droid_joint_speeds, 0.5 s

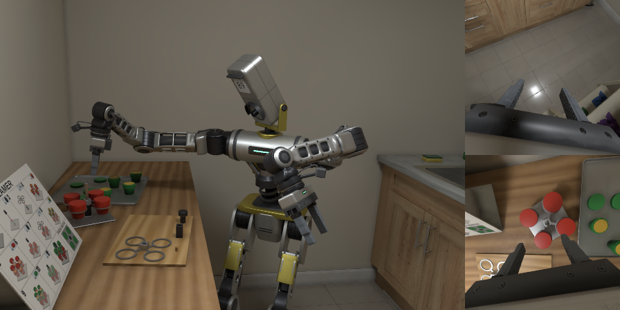R joints 76 71 -43 81 -110 116 54, 432 -525 193, 13 -13 -98, -80 -60 -3, 72. L joints 116 25 -119 68 -94 99 114, 572 298 179, 11 58 -81, 98 -19 0, 72. Torso joints 364. Base. Camera 1516 439 607, -90 -36 -24, -38 92 4

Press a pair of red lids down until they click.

[0.05, -0.07, -0.38, -0.58, 0.18, -0.20, 0.46, 0.34, 0.00, 0.01, 0.00, 0.01, 0.00, 0.00, 0.00, 0.35, 0.001, 0.000, 0.000, 0.000]
